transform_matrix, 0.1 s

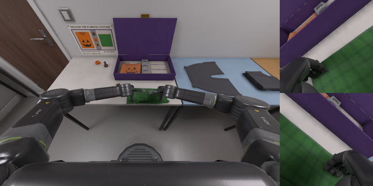R 500 -157 815, 0 -1 -100, 100 -1 0, 64, tips 15 7 124, 21 85 125, 5 86 125, -13 86 121, -28 88 109. L 513 64 814, 0 0 -100, -100 1 0, 96, tips 15 8 124, 21 -100 125, 4 -106 125, -13 -101 122, -27 -97 106. Base. Head 0 52. Camera 73 -1 1423, 61 0 -80, 0 -100 0
right matrix: 0.007 1.000 0.002 0.500 1.000 -0.007 -0.007 -0.157 -0.007 0.002 -1.000 0.815; gripper: 0.064; thumb: 0.015 0.007 0.124; index: 0.021 0.085 0.125; middle: 0.005 0.086 0.125; ring: -0.013 0.086 0.121; little: -0.028 0.088 0.109
left matrix: -0.006 -1.000 0.005 0.513 -1.000 0.006 -0.003 0.064 0.003 -0.005 -1.000 0.814; gripper: 0.096; thumb: 0.015 0.008 0.124; index: 0.021 -0.100 0.125; middle: 0.004 -0.106 0.125; ring: -0.013 -0.101 0.122; little: -0.027 -0.097 0.106
base: 0.000 0.000 0.000
head: -0.001 0.906

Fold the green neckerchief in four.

right matrix: 0.006 1.000 0.003 0.497 1.000 -0.006 -0.007 -0.157 -0.007 0.003 -1.000 0.813; gripper: 0.072; thumb: 0.015 0.001 0.124; index: 0.021 0.087 0.125; middle: 0.004 0.089 0.125; ring: -0.013 0.087 0.121; little: -0.028 0.090 0.109
left matrix: -0.005 -1.000 -0.002 0.510 -1.000 0.005 -0.004 0.064 0.004 0.002 -1.000 0.812; gripper: 0.095; thumb: 0.015 0.009 0.125; index: 0.021 -0.103 0.125; middle: 0.004 -0.109 0.125; ring: -0.013 -0.104 0.122; little: -0.028 -0.103 0.103
head: 0.001 0.906
